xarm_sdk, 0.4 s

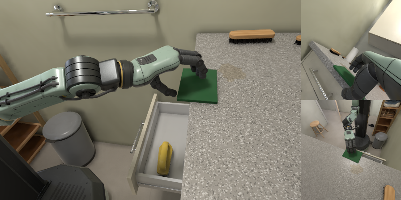R 655 218 929, 54 34 -77, 65 41 64, 68, tips 19 12 149, 27 99 149, 5 100 150, -16 101 145. Camera 688 -217 1231, -22 73 -64, 97 22 -9
arm.set_servo_cartesian([654.7, 217.7, 929.4, 140.1, 0.1, 122.0])
arm.set_gripper_position(505)
arm.move_thumb(19.3, 12.1, 148.5)
arm.move_index(26.8, 99.3, 149.4)
arm.move_middle(5.1, 100.0, 149.8)
arm.move_ring(-16.4, 100.6, 145.3)

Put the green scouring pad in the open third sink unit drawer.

arm.set_servo_cartesian([669.1, 225.8, 922.0, 140.1, 0.1, 122.0])
arm.set_gripper_position(438)
arm.move_thumb(19.6, 17.4, 148.6)
arm.move_index(26.8, 92.9, 149.7)
arm.move_middle(5.1, 94.0, 149.8)
arm.move_ring(-16.3, 94.5, 145.3)
